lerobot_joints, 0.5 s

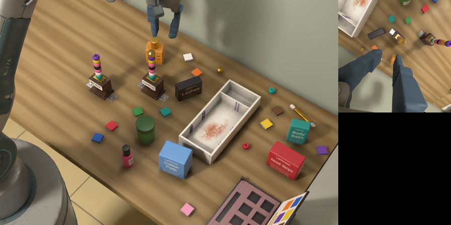R joints -2 29 96 0 55 -26, 594 16 208, 0 0 -100, -46 89 0, 32. Torso joints 178. Base. Camera -119 -652 1176, 44 39 -81, 66 -75 0
{"j1.pos": -1.5, "j2.pos": 28.9, "j3.pos": 95.9, "j4.pos": 0.2, "j5.pos": 55.1, "j6.pos": -26.2, "grip.pos": 35, "t1.pos": 177.6, "forward.pos": 0.0, "left.pos": 0.0, "turn_left.pos": 0.0}

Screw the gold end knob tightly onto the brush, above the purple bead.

{"j1.pos": 4.8, "j2.pos": 43.8, "j3.pos": 75.6, "j4.pos": 0.0, "j5.pos": 60.2, "j6.pos": -37.3, "grip.pos": 35, "t1.pos": 177.6, "forward.pos": 0.1, "left.pos": 0.2, "turn_left.pos": 0.0}
